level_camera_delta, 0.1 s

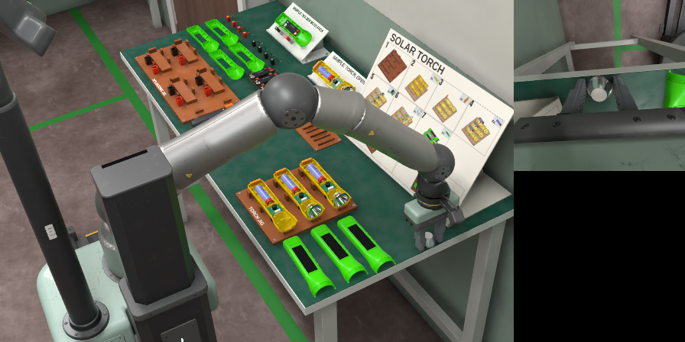R 278 1194 1090, 1 100 -2, -89 0 -45, 39. Camera 1206, -6 66 75, 100 9 0

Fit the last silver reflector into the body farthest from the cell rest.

R501501501500500500498
